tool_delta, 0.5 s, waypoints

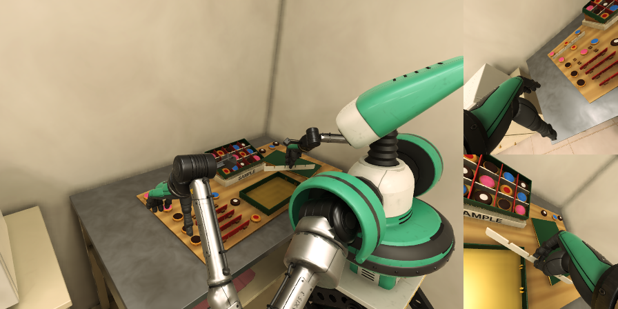R 307 594 1098, -2 100 5, -23 -6 97, 0, tips 15 39 125, 24 52 126, 7 52 126, -10 42 58, -22 41 52. L -110 442 518, 0 100 0, 65 0 -76, 96, tips 15 12 123, 21 -106 124, 4 -106 125, -13 -107 122, -28 -104 102. Base. Camera 689, 3 45 89, 100 -6 0

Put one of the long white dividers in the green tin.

R581400506500503449500t501509497i498495499m499495498r500500500l500500500 L500500500 B500500500
